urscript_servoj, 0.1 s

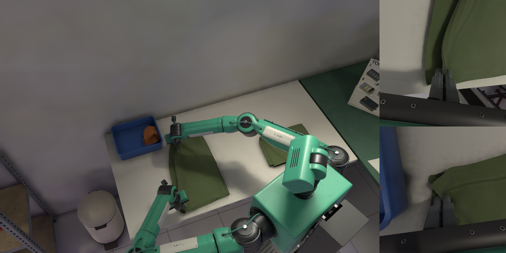R joints 84 -13 -121 35 -91 60 73, 789 64 30, 35 -12 -93, -31 -95 0, 3. L joints 75 65 -101 116 -89 60 -151, 447 264 31, -11 -32 -94, -31 -89 34, 3. Torso joints 647. Base. Camera -135 666 1650, 47 -36 -80, -62 -78 -1
servoj([1.4649, -0.2194, -2.1123, 0.6114, -1.5892, 1.0498, 1.2795]) # right
rq_move(248) # right
servoj([1.3160, 1.1302, -1.7710, 2.0332, -1.5614, 1.0528, -2.6437]) # left
rq_move(249) # left
set_torso([0.647])
set_base([0.000, 0.000, 0.0000])

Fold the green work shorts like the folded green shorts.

servoj([1.4524, -0.2345, -2.1169, 0.5839, -1.5950, 1.0413, 1.2752]) # right
rq_move(253) # right
servoj([1.3067, 1.1359, -1.7714, 2.0192, -1.5576, 1.0431, -2.6659]) # left
rq_move(255) # left
set_base([0.000, 0.000, 0.0005])
